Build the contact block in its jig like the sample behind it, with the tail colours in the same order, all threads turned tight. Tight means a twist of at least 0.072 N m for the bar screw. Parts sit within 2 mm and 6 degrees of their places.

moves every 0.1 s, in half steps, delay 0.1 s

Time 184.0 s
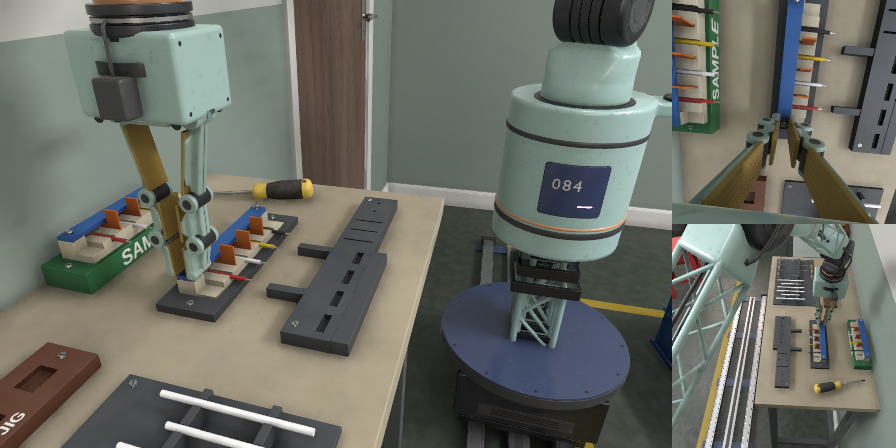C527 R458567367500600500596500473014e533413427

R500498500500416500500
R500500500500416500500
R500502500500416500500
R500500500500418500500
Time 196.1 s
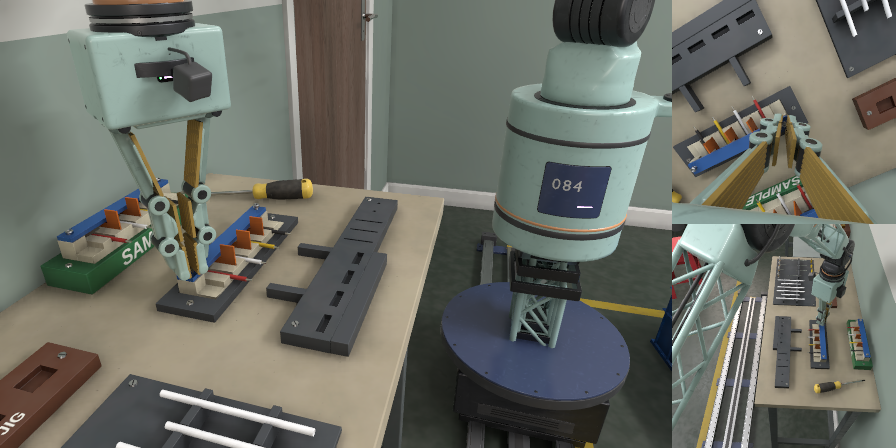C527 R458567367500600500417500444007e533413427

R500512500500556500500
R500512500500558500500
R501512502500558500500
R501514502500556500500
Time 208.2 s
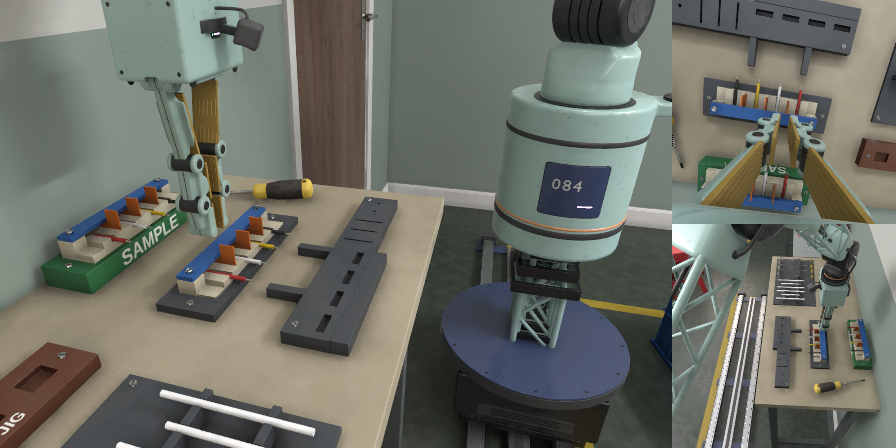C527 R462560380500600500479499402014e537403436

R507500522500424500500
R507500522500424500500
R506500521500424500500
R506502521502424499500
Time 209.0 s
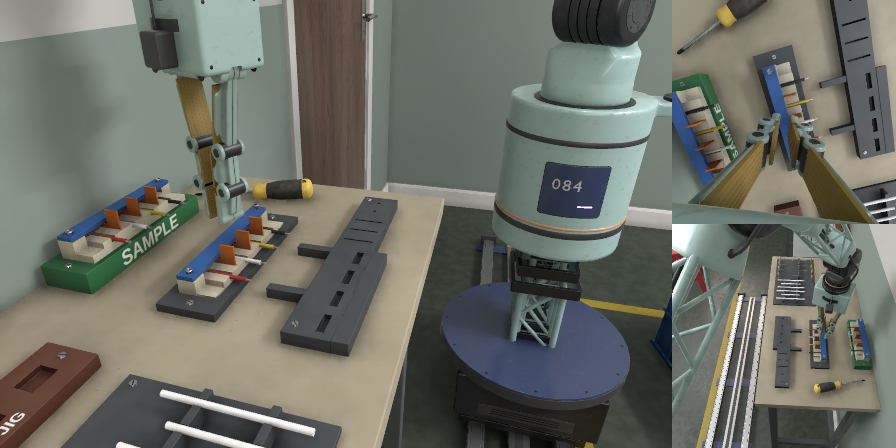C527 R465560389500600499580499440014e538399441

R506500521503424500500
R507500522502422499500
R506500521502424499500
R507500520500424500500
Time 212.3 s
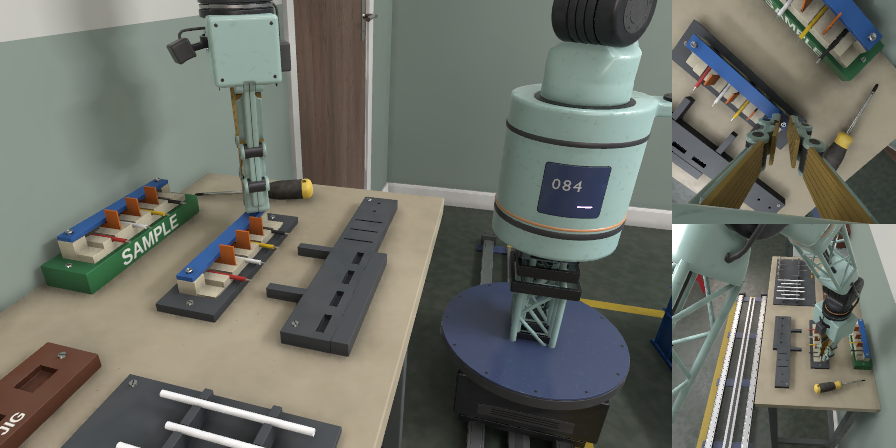C527 R471567409500600500473500596013e539394450

R500500500500582500497
R500500500500584500500
R500500500500584500500
R500500500500584500500
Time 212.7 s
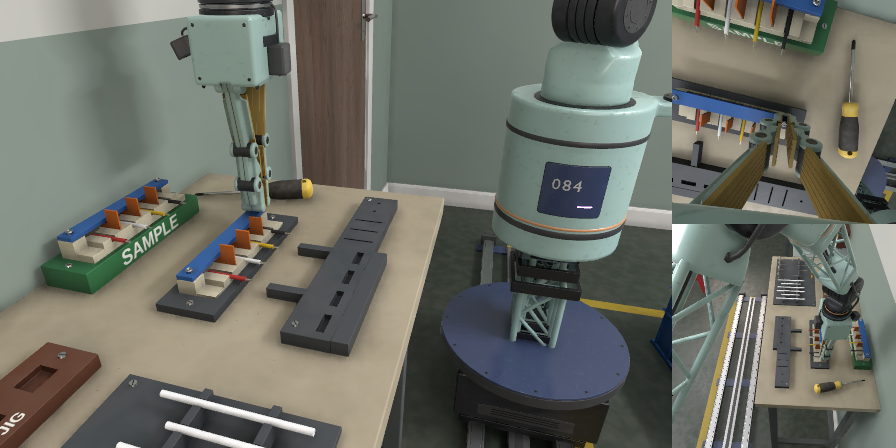C527 R471567409500600500528500596008e539394450

R500500500500582500500
R500500500500582500500
R501500502499584498500
R501500502499584498500
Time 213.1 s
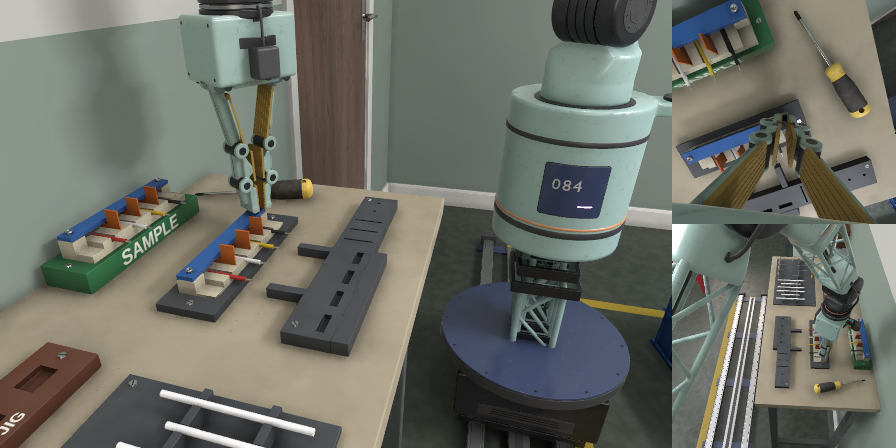C527 R471567409500600500578500563008e539394450

R501500502500584500500
R501500502502582499500
R501500502502582499500
R501500502500584500500
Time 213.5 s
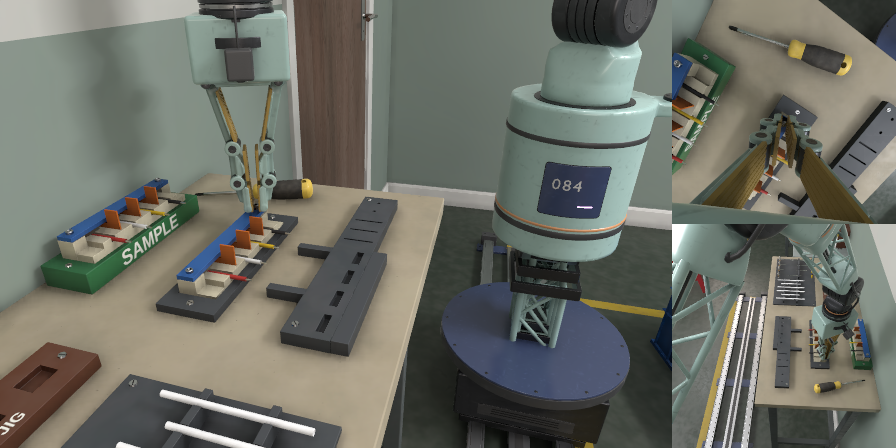C527 R471567409500600500600500506008e538394450

R501500502500584500500
R501500502500584500500
R501500502502582499500
R501500502500582500500
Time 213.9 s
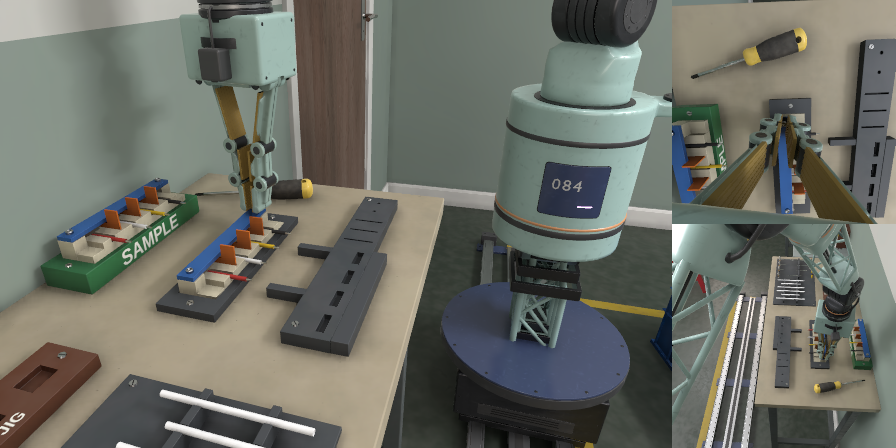C527 R471567409500600500585500447008e539394450

R501500502500584500500
R501500502500584500500
R501500502500584497500
R501500502499582498500
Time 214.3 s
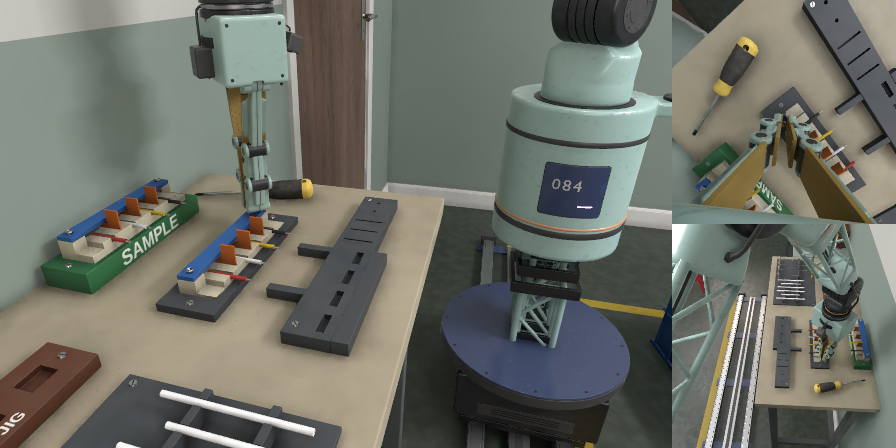C527 R471567409499600500538500408008e539394450

R501500502500584500500
R501500502500584500500
R500500500502584499500
R500500500500582500500
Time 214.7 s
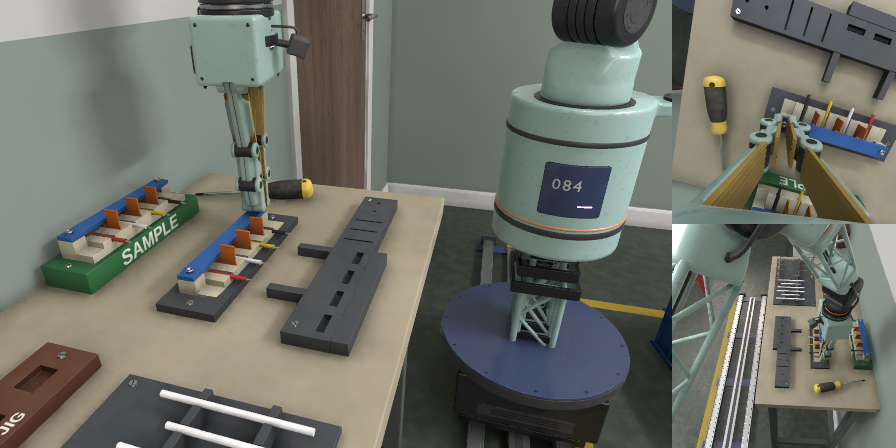C527 R471567409499600500478500402008e539394450

R500500500500582500500
R500500500500584500500
R500500500500584500500
R500500500500584500500
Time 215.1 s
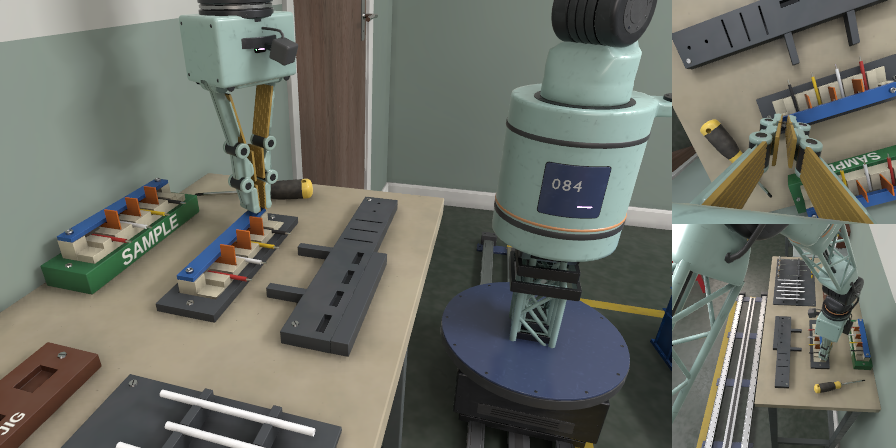C527 R471567409500600500426500433007e539394450

R500500500500582500500
R500500500500582500500
R500500500498582501500
R500500500498584501500
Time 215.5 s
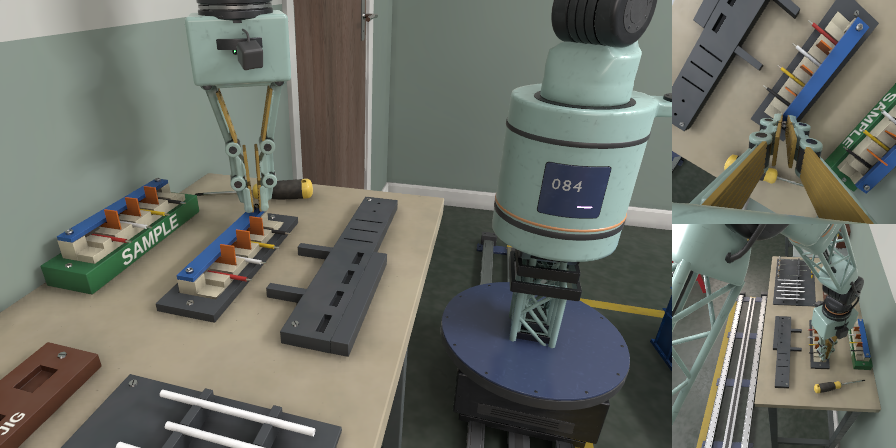C527 R471567409500600500401500488007e538394450

R500500500500584500500
R500500500500584500500
R500500500500582500500
R500500500500564500500
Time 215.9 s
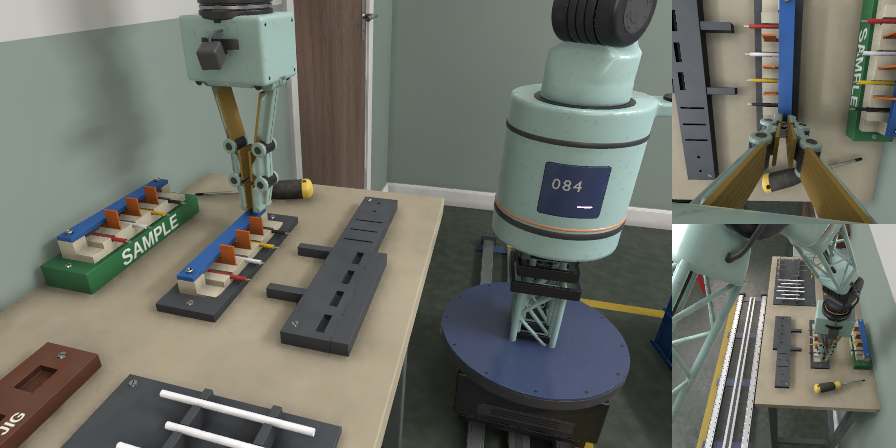C527 R471567409500600500412500548007e539394450

R500500500500532500500
hold
hold
hold
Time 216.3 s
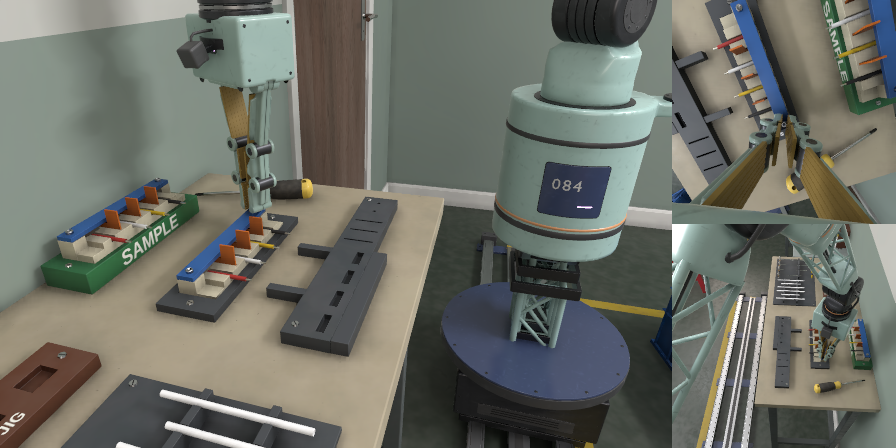C527 R471567409500600500430500572007e539394450

hold
hold
hold
R500500500500494500506
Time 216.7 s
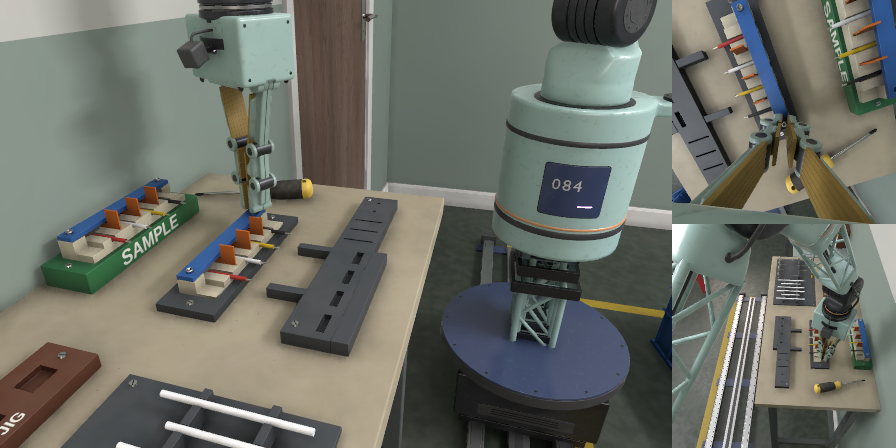C527 R471567409500600500430500571007e539394450

R500500500500484500500
R500500500500458500500
R500502500500432500500
R500500500500418500500
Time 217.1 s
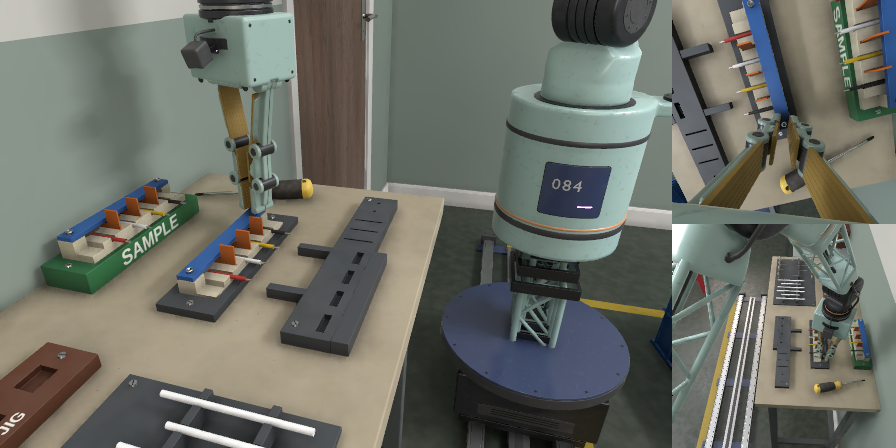C527 R471567409500600500420500560014e539394450

R500500500500416500500
R500500500500416500500
R500500500500416500500
R500500500500418500500
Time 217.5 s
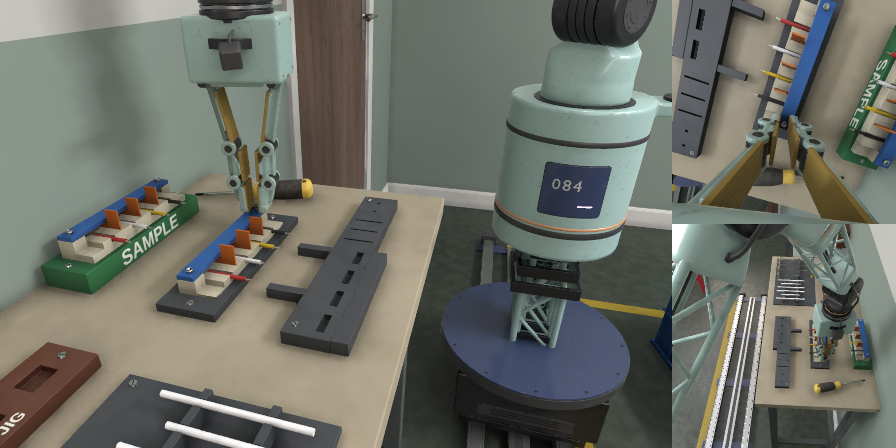C527 R471567409500600500400500504014e539394450

R500500500500418500500
R500500500500416500500
R500500500500416500500
R500498500500416500500
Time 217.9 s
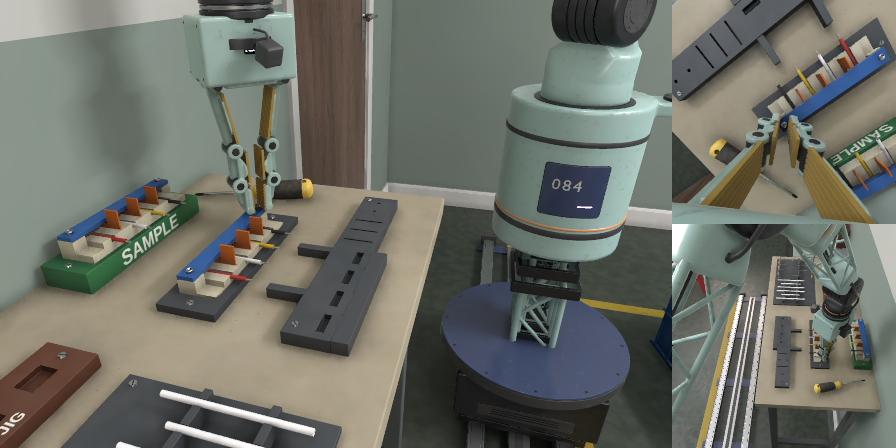C527 R471567409500600500416500445014e539394450

R500500500500416500500
R500500500500416500500
R500500500500418500500
R500500500500418500500
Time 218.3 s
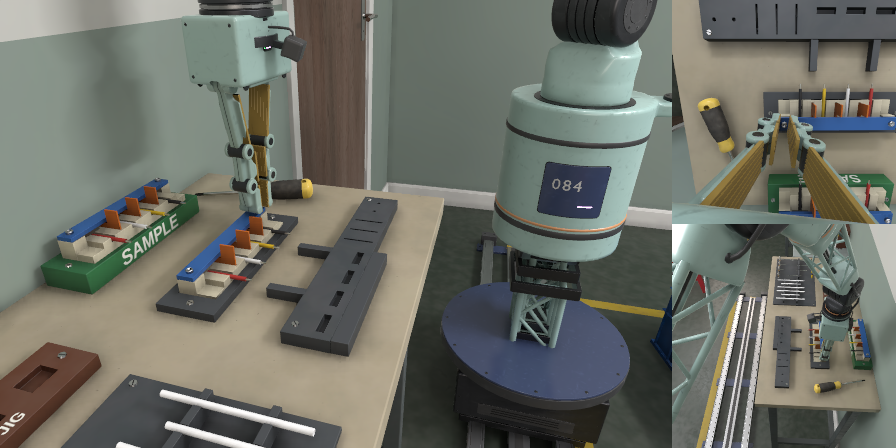C527 R471567409500600499464499407014e538394450

R500500500500416500500
R500500500500416500500
R500500500501416502500
R500500500501416502500
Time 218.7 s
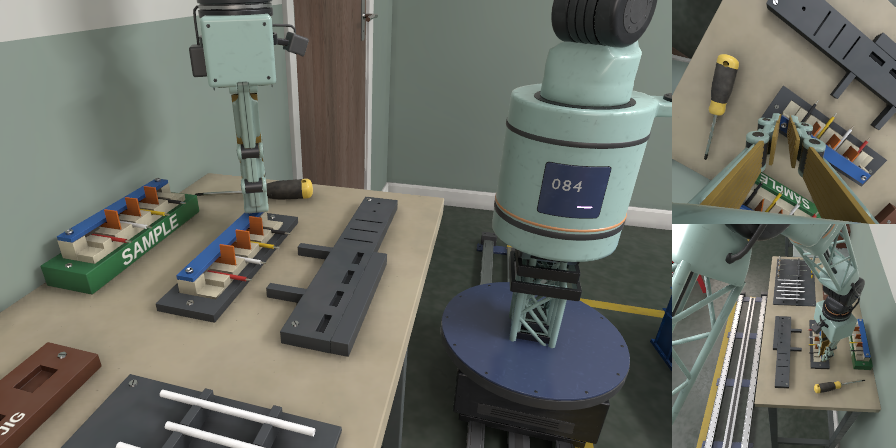C527 R471567409500600499524499403014e538394450

R500500500500418500500
R500500500500418500500
R500500500500416500500
R500500500500416500500
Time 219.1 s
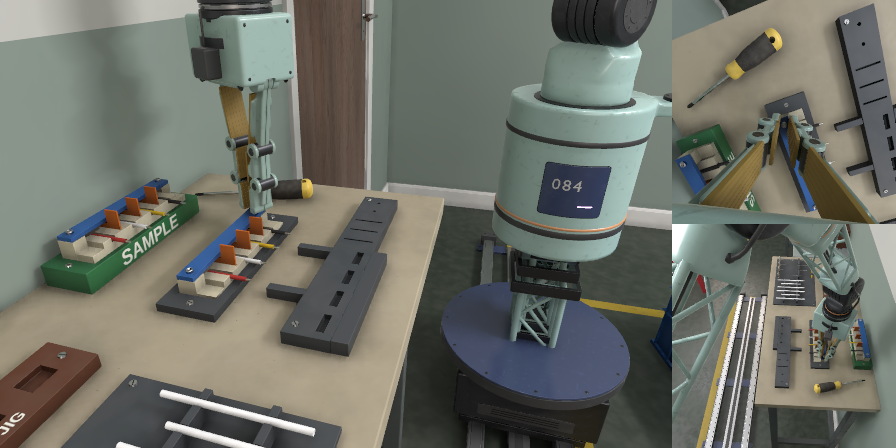C527 R471567409500600500576500435014e538394450

R500500500500418500500
R500500500500418500500
R500500500500416500500
R500500500500416500500
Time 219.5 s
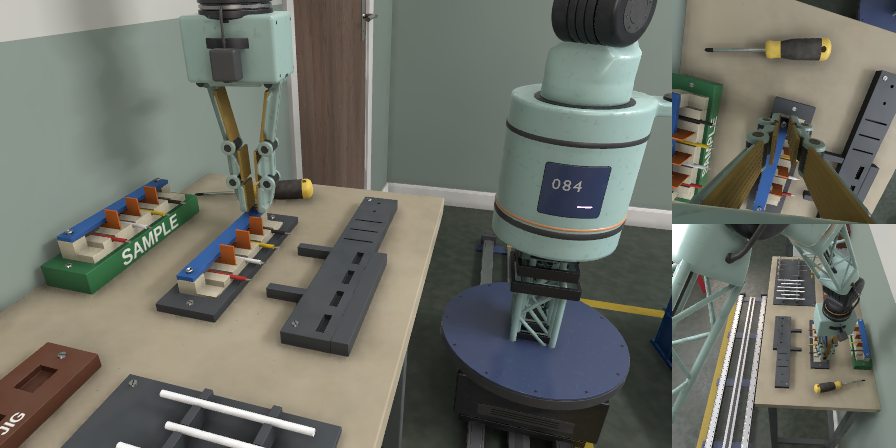C527 R471567409500600500600500490014e538394450

R500500500500416500500
R500500500500416500500
R500500500500418500500
R500500500500418500500
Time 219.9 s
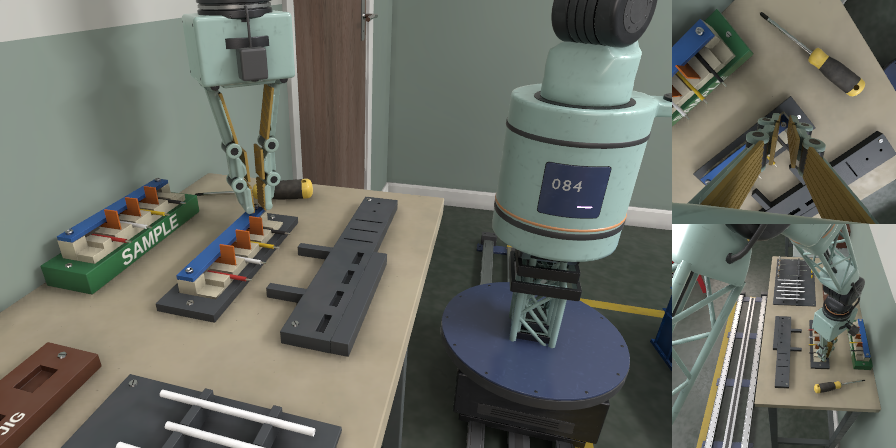C527 R471567409500600500586500550014e538394450

R500500500500416500500
R500500500500416500500
R500500500500418500500
R500500500500416500500
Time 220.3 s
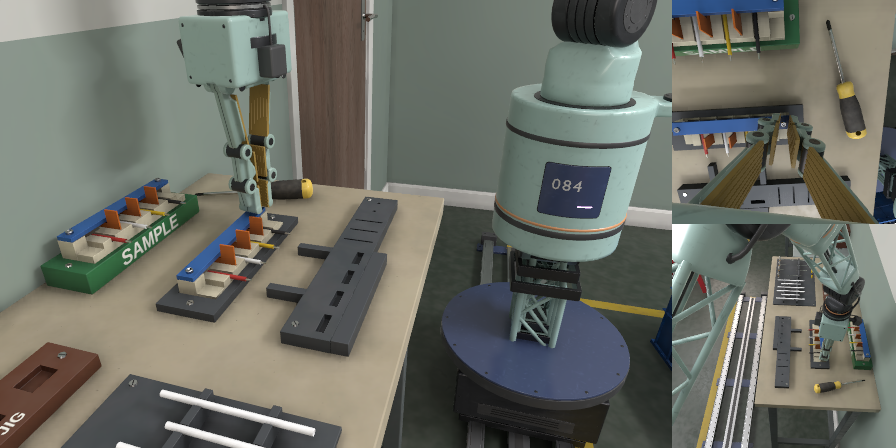C527 R471567409501600500542500591014e538394450

R500500500500416500500
R500500500498418501500
R500500500498436501500
R500500500500468500500
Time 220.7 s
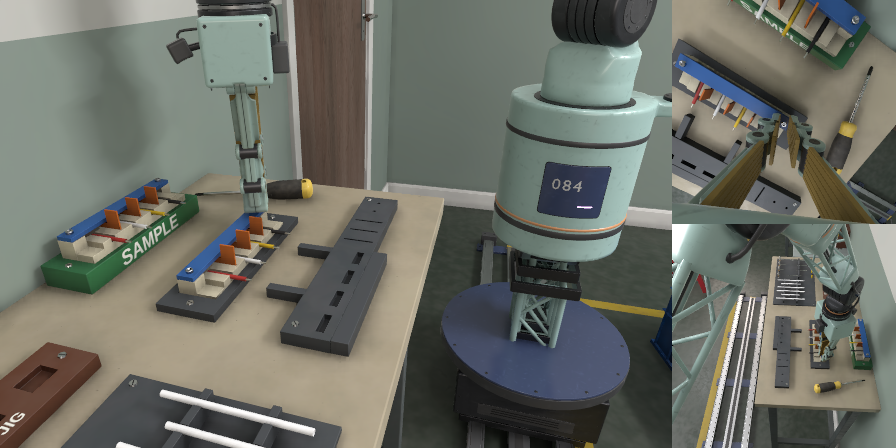C527 R471567409500600500482500598014e538394450

hold
R500500500500500500500
hold
hold
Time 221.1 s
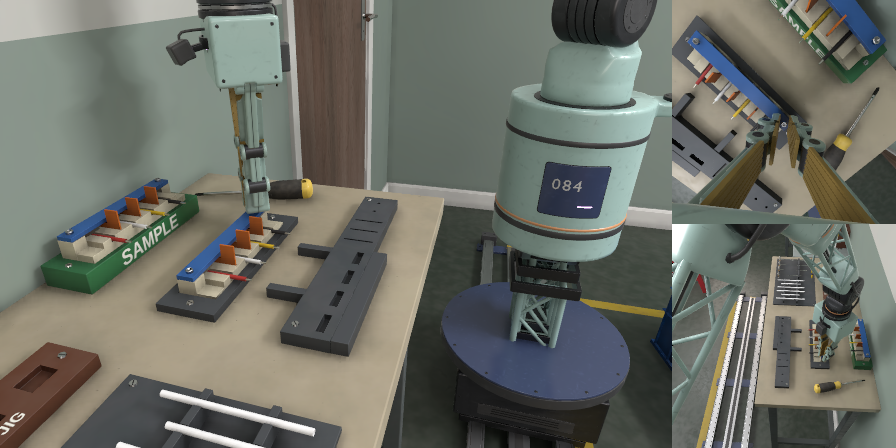C527 R471567409500600500467500595014e538394450

R500500500500506500494
R500500500500516500500
R500500500500542500500
R500500500500570500500
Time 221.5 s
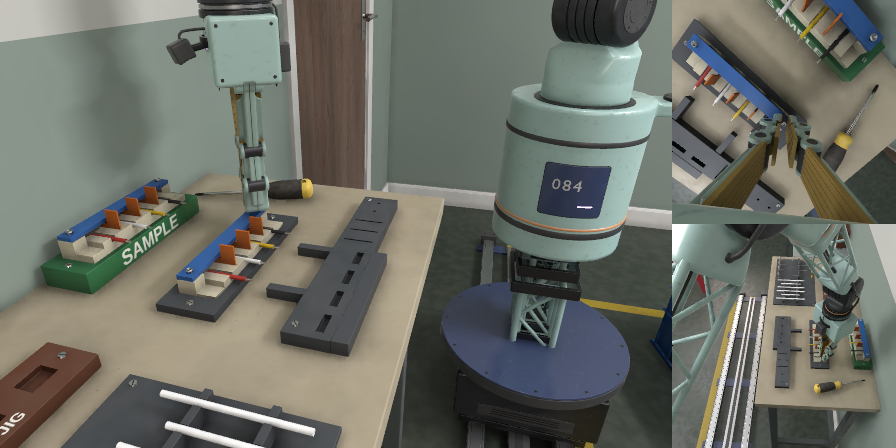C527 R471567409500600500472500596008e538394450

R500500500500582500500
R500500500500584500497
R500500500500584500500
R500500500500584500500
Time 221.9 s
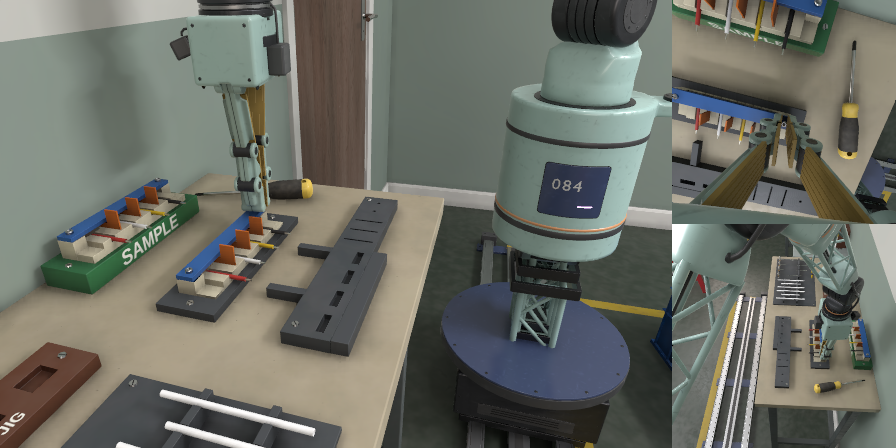C527 R471567409500600500527500596008e538394450

R500500500500582500500
R500500500500582500500
R501500502500584500500
R501500502500584500500
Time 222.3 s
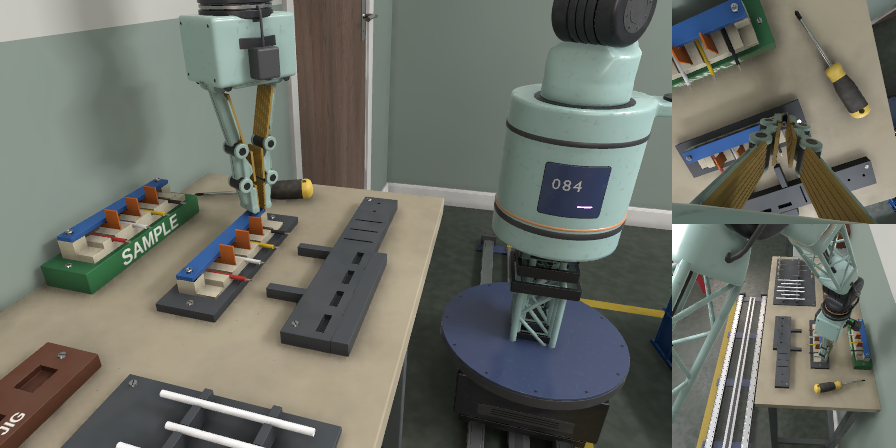C527 R471567409500600500577500563008e539394450

R501500502500584500500
R501500502500582500500
R501500502499584498500
R501500502499584498500
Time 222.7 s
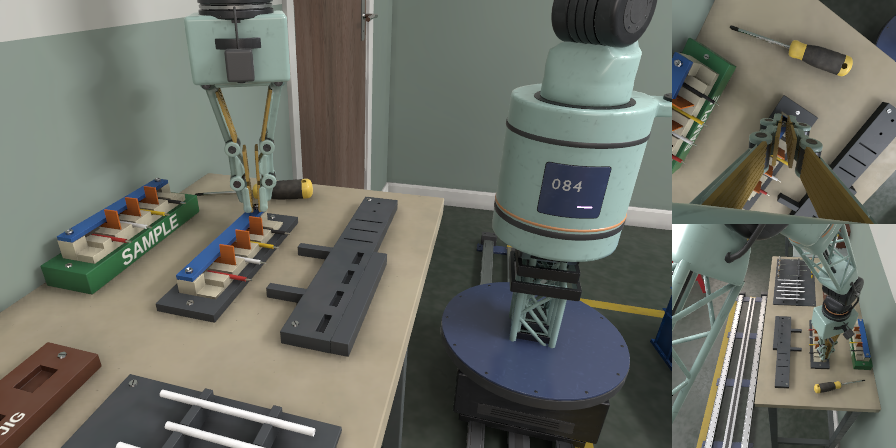C527 R471567409500600500600500507008e539394450

R501500502502584499500
R501500502502582499500
R501500502500582500500
R501500502500584500500
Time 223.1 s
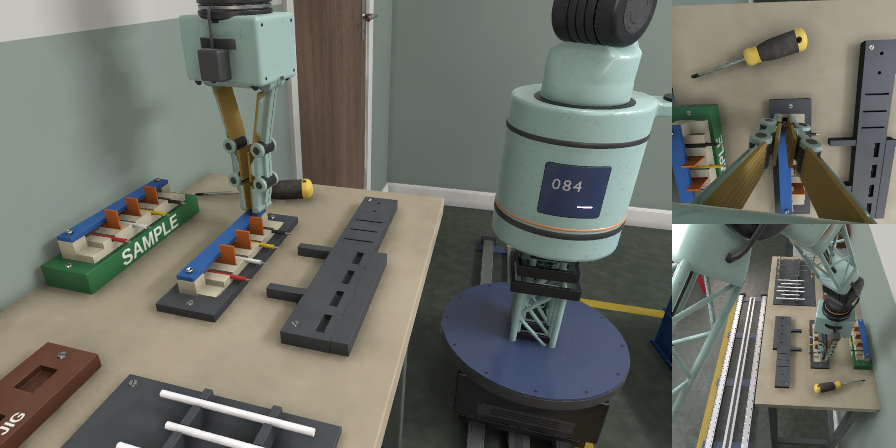C527 R471567409500600500585500447008e538394450

R501500502500584500500
R501500502502582499500
R501500502500582500500
R501500502500584500500
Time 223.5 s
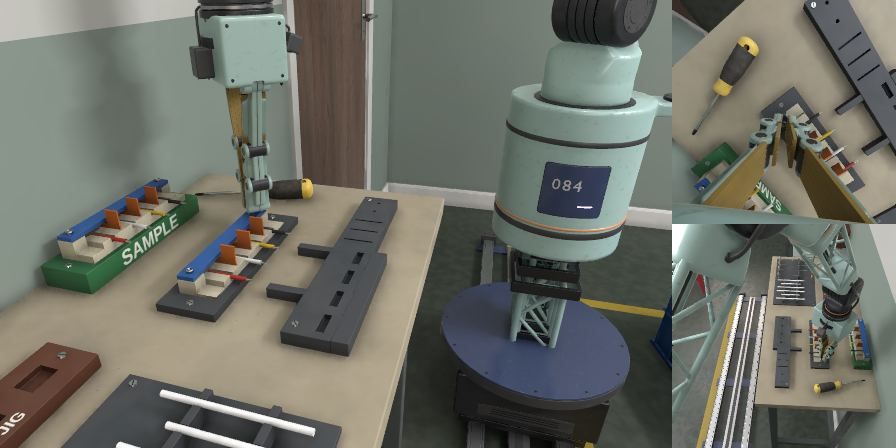C527 R471567409500600500539500408008e539394450

R501500502500584500500
R500500500500584497500
R500500500499582498500
R500500500500582500500
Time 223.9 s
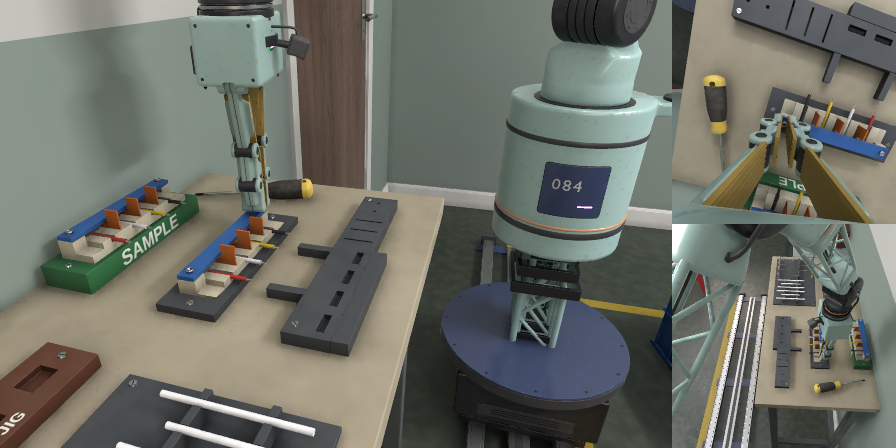C527 R471567409500600500479500402008e538394450

R500500500500584500500
R500500500500584500500
R500500500500584500500
R500500500500584500500
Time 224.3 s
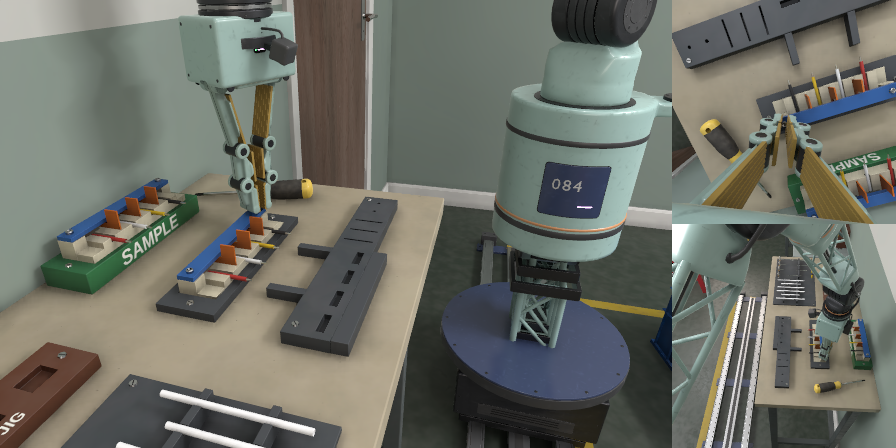C527 R471567409500600500426500433008e538394450

R500500500500584500500
R500500500500582500500
R500500500500582500500
R500500500500582500500
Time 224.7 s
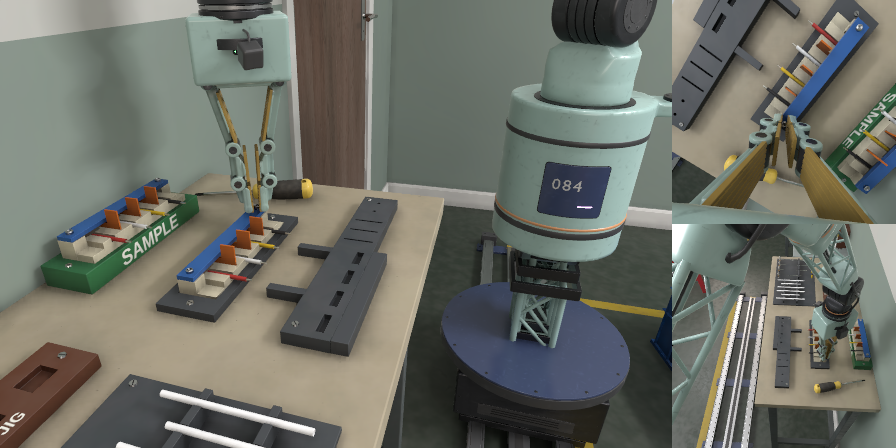C527 R471567409500600500401500488008e538394450

R500500500500584500500
R500500500500584500500
R500500500500584500500
R500500500500564500500
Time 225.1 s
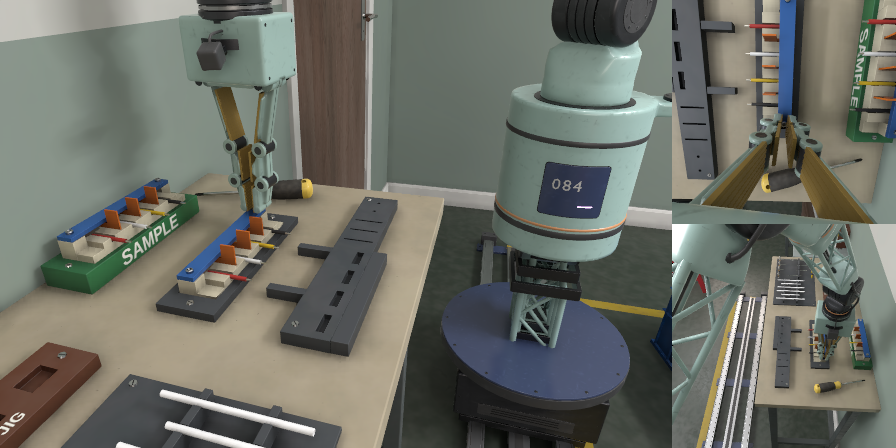C527 R471567409500600500412500547008e538394450

R500500500500532500500
hold
hold
R500500500500494500506
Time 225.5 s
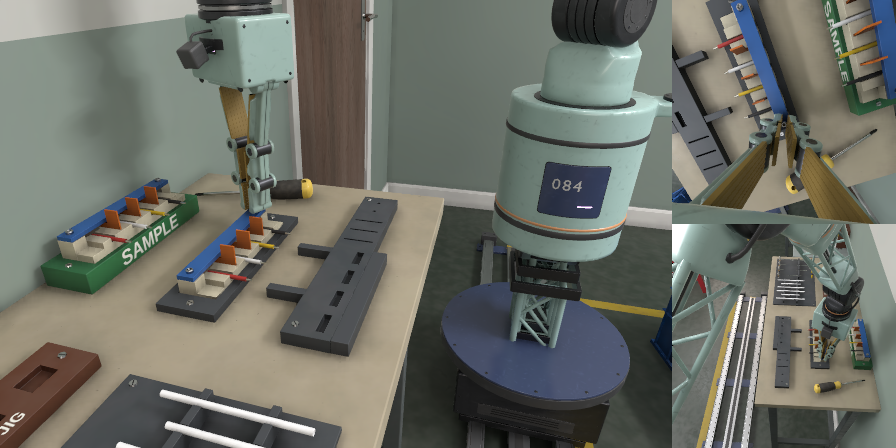C527 R471567409500600500430500571008e538394450

R500500500500484500500
R500500500500456500500
R500500500500430500500
R500500500500418500500
